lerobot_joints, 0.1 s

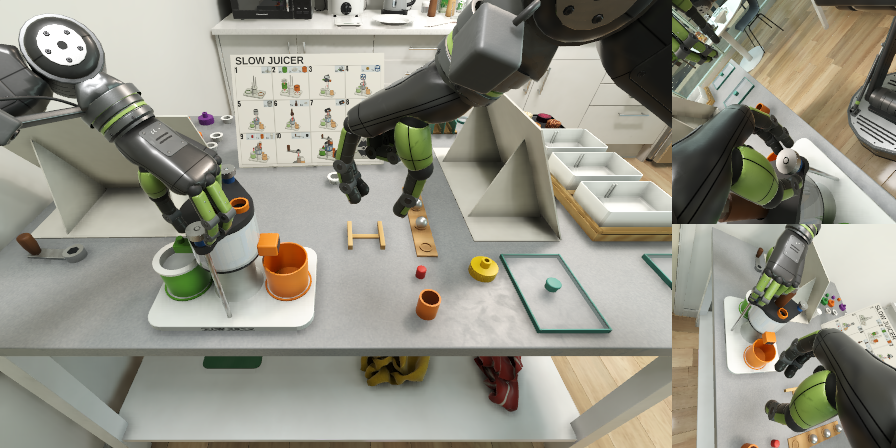R joints 101 36 -60 113 96 -86 27, 386 -45 1128, 0 -1 -100, 57 82 -1, 35, tips 15 22 125, 24 72 126, 7 72 125, -10 40 66, -22 39 60. L joints 103 51 -86 91 132 -87 -63, 432 185 1041, 0 0 -100, 31 95 0, 32, tips 15 -23 124, 24 -71 126, 6 -70 125, -10 -41 58, -22 -41 53. Torso joints 360. Base. Head 0 41. Camera 107 0 1337, 75 0 -66, 0 -100 0
{"right_j1.pos": 100.5, "right_j2.pos": 35.5, "right_j3.pos": -59.8, "right_j4.pos": 113.1, "right_j5.pos": 96.4, "right_j6.pos": -86.5, "right_j7.pos": 26.8, "right_grip.pos": 36, "right_thumb_x.pos": 14.9, "right_thumb_y.pos": 22.0, "right_thumb_z.pos": 124.7, "right_index_x.pos": 23.7, "right_index_y.pos": 71.6, "right_index_z.pos": 125.6, "right_middle_x.pos": 6.8, "right_middle_y.pos": 71.6, "right_middle_z.pos": 125.0, "right_ring_x.pos": -10.0, "right_ring_y.pos": 40.4, "right_ring_z.pos": 66.0, "right_little_x.pos": -21.6, "right_little_y.pos": 39.1, "right_little_z.pos": 59.6, "left_j1.pos": 102.8, "left_j2.pos": 50.9, "left_j3.pos": -86.2, "left_j4.pos": 91.2, "left_j5.pos": 131.8, "left_j6.pos": -87.2, "left_j7.pos": -63.2, "left_grip.pos": 33, "left_thumb_x.pos": 15.3, "left_thumb_y.pos": -23.3, "left_thumb_z.pos": 124.3, "left_index_x.pos": 23.9, "left_index_y.pos": -70.9, "left_index_z.pos": 125.7, "left_middle_x.pos": 6.1, "left_middle_y.pos": -69.9, "left_middle_z.pos": 125.3, "left_ring_x.pos": -10.0, "left_ring_y.pos": -41.0, "left_ring_z.pos": 57.9, "left_little_x.pos": -21.6, "left_little_y.pos": -40.9, "left_little_z.pos": 52.5, "t1.pos": 360.2, "forward.pos": 0.0, "left.pos": 0.0, "turn_left.pos": 0.0, "pan.pos": 0.0, "tilt.pos": 41.3}

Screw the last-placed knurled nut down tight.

{"right_j1.pos": 100.5, "right_j2.pos": 35.5, "right_j3.pos": -59.8, "right_j4.pos": 113.1, "right_j5.pos": 96.4, "right_j6.pos": -86.5, "right_j7.pos": 26.8, "right_grip.pos": 37, "right_thumb_x.pos": 15.0, "right_thumb_y.pos": 22.1, "right_thumb_z.pos": 124.7, "right_index_x.pos": 23.7, "right_index_y.pos": 72.0, "right_index_z.pos": 125.7, "right_middle_x.pos": 6.8, "right_middle_y.pos": 71.2, "right_middle_z.pos": 125.2, "right_ring_x.pos": -10.1, "right_ring_y.pos": 40.6, "right_ring_z.pos": 65.9, "right_little_x.pos": -21.3, "right_little_y.pos": 39.6, "right_little_z.pos": 59.1, "left_j1.pos": 103.8, "left_j2.pos": 54.9, "left_j3.pos": -86.6, "left_j4.pos": 97.0, "left_j5.pos": 128.2, "left_j6.pos": -79.8, "left_j7.pos": -50.7, "left_grip.pos": 42, "left_thumb_x.pos": 15.7, "left_thumb_y.pos": -19.3, "left_thumb_z.pos": 124.3, "left_index_x.pos": 23.9, "left_index_y.pos": -73.9, "left_index_z.pos": 125.7, "left_middle_x.pos": 6.1, "left_middle_y.pos": -74.8, "left_middle_z.pos": 125.5, "left_ring_x.pos": -10.0, "left_ring_y.pos": -40.0, "left_ring_z.pos": 63.9, "left_little_x.pos": -20.6, "left_little_y.pos": -38.9, "left_little_z.pos": 55.5, "t1.pos": 360.2, "forward.pos": 0.0, "left.pos": 0.1, "turn_left.pos": 0.0, "pan.pos": -0.1, "tilt.pos": 41.4}
